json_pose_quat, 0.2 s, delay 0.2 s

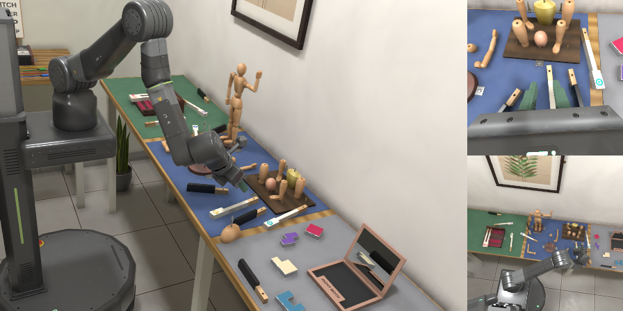R 440 -502 79, 65 11 -75, 17 -99 1, 28. Base. Camera -211 -1418 799, 49 73 -48, 86 -49 13
{"arm": {"position": [0.440, -0.502, 0.079], "rotation": [0.027, -0.933, -0.080, -0.350], "gripper": 0.028}, "base": [0.000, 0.000, 0.000]}

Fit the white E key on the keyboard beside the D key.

{"arm": {"position": [0.427, -0.519, 0.056], "rotation": [0.030, -0.935, -0.084, -0.342]}}
